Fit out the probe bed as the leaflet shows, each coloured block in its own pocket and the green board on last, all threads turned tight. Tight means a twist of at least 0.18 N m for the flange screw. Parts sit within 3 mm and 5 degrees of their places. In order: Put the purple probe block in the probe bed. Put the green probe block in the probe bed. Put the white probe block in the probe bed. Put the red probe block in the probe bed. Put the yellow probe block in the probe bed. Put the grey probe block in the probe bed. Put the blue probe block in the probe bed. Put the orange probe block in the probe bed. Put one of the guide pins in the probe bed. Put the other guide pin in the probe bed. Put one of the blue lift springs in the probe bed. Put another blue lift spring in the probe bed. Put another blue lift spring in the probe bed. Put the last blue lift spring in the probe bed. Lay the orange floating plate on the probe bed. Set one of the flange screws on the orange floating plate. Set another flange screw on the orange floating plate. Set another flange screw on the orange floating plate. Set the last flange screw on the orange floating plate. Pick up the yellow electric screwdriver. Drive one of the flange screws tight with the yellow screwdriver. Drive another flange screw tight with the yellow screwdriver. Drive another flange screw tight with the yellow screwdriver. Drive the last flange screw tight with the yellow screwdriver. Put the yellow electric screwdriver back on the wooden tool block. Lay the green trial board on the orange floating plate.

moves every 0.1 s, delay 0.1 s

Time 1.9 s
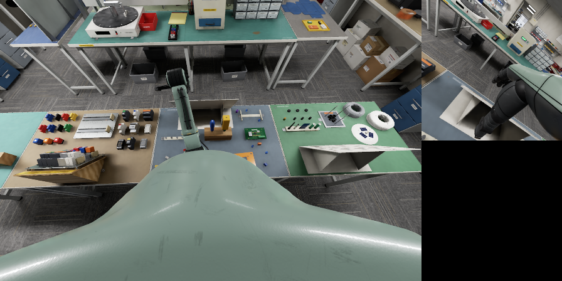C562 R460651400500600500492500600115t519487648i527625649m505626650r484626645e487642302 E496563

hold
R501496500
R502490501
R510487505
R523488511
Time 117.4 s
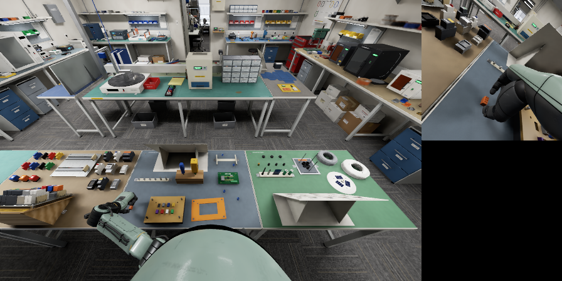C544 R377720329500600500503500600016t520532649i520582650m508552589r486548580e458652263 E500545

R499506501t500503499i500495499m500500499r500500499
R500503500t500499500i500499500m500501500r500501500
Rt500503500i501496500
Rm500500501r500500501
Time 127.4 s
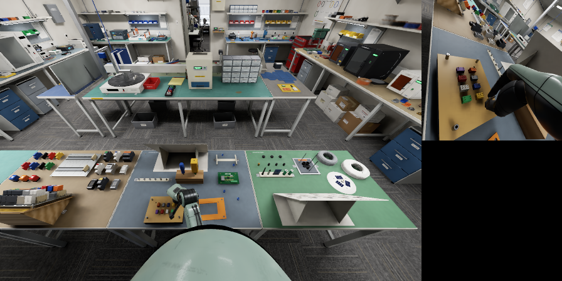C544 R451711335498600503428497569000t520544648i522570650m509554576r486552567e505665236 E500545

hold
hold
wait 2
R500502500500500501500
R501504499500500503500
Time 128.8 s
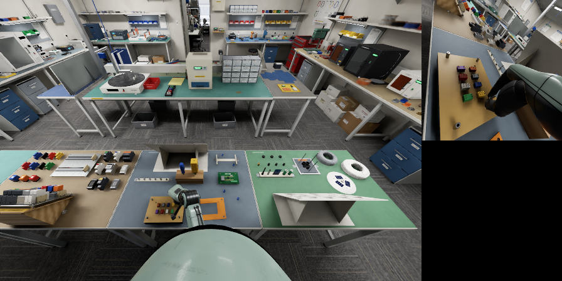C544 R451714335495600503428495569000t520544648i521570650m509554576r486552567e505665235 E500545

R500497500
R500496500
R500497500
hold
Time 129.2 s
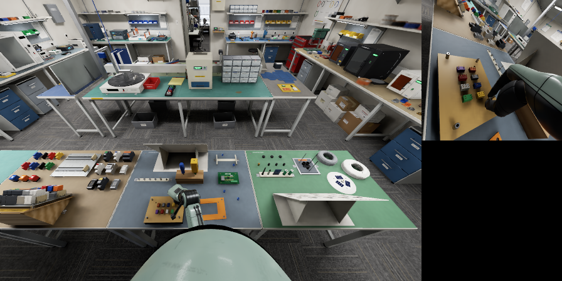C544 R451712335495600503428495569000t520544648i521570650m509554576r486552567e505665235 E500545

hold
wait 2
R500500499501499501500
R500501499
R501503500501500501500
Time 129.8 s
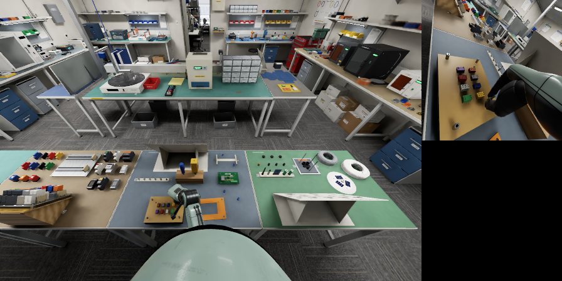C544 R451712335494600503427494568000t520544648i521570650m509554576r486552567e505665234 E500545

R501504500t502508498i501490497
R500504500
R500503500
R500503500
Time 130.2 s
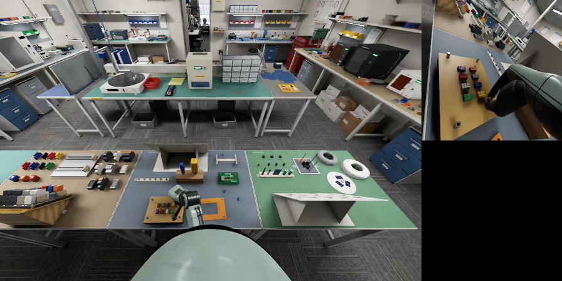C544 R451713335494600504427493568000t520544648i522569650m509554576r486552567e506665234 E500545

hold
hold
R500500500
R500497500
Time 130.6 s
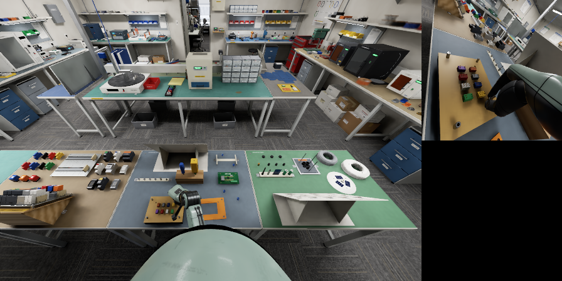C544 R451713335494600504427493568000t520543648i522569650m509554576r486552567e506665234 E500545

R500496500
R500496500
hold
hold
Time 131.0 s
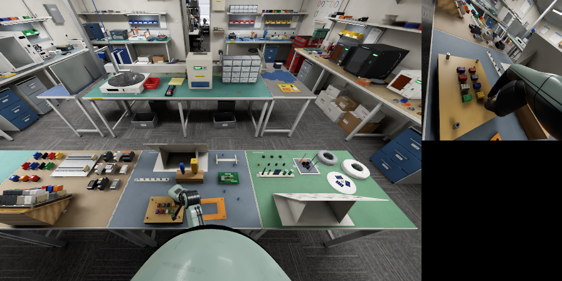C544 R451712335494600504427493568000t520543648i522569650m509554576r486552567e506665234 E500545

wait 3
R499500501
R498501502500500499500
R499503502
R500504500
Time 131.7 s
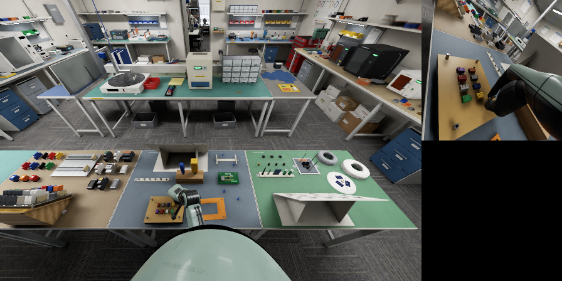C544 R450713336495600504427494568000t520543648i522569650m509554576r486552567e505665235 E500545

R500504499
R500503500
R500502500
hold
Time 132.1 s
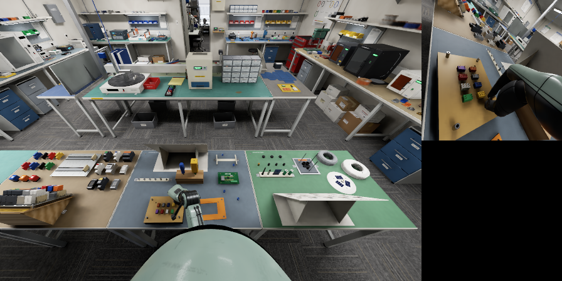C544 R450714336495600504427494568000t520543648i522569650m509554576r486552567e505665235 E500545

hold
hold
Rt501505499i501496499
R500501500t500501500i500500501
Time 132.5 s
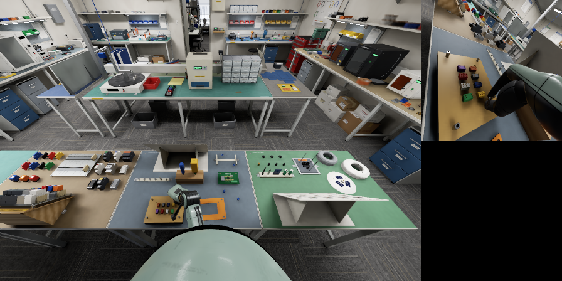C544 R451714336495600504427494568000t520543648i522569650m509554576r486552567e505665235 E500545

Rt500499500i500501500
hold
Rt500498500i500500499
Rt500498500i500501499
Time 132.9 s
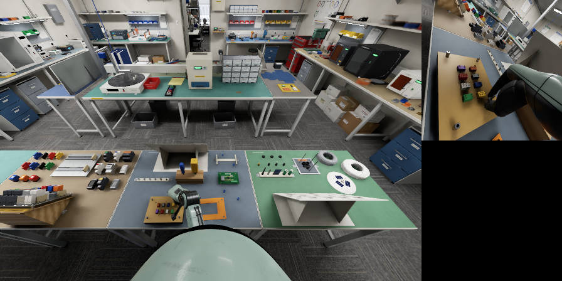C544 R451714336495600504427494568001t520542648i522571650m509554576r486552567e505665235 E500545

Rt500493500i499505499m500500501r500500501
R500500500t500488500i499510500m500500502r500498505
R500494500t500485500i499511500m500499508r500499506
R499487501500501500500t500486500i499507500m500499505r500499506
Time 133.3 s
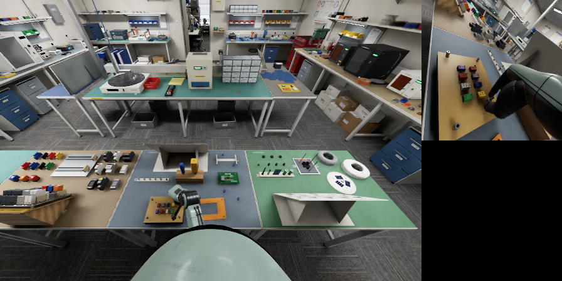C544 R451714335495600504427494568012t520534648i521578650m509554577r486551570e505665235 E500545

R495479507500504500500t499496500i499502500m499499509r500499506
R489476513499507499500t500502501m499500507r500498505
R480481524499512499500r500498504
R472490533499517499500t500503500r500499503
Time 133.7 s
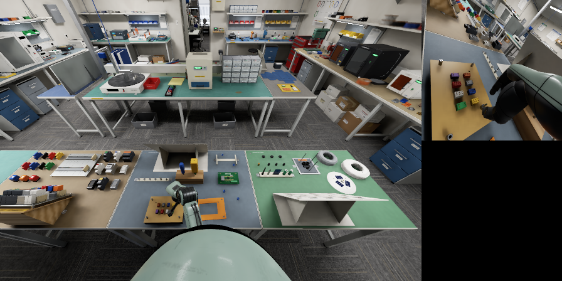C544 R447705340496600504434495575021t519528649i520583650m508552587r486549578e503665242 E500545

R469496537499518499500
R469498538499518499500m500500501
R470499537499519499500
R470500536500519500500
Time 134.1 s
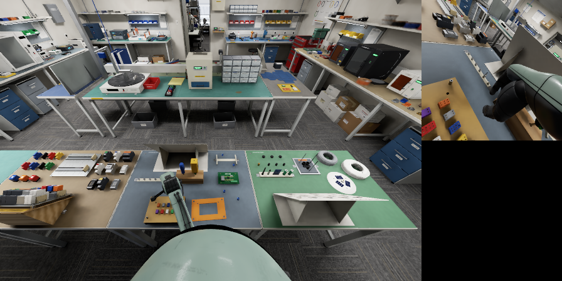C544 R432703358499600501460498592018t520530648i520583650m508552589r486548580e493663259 E500545

R469502537500518500500
R470505537499518499500
R473509534499518499500
R477513528500516500500
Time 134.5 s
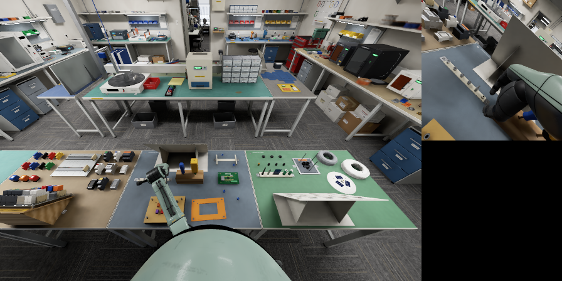C544 R419706374500600500488500599018t520530648i520583650m508552589r486549580e478656275 E500545

R485514518501511500500
R493513509501506500500
R498510502500503500500
R500505500
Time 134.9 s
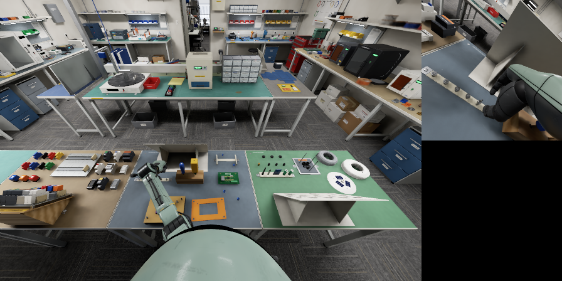C544 R414711379500600499499501600018t520530648i520583650m508552589r486549580e472651281 E500545

hold
hold
hold
hold
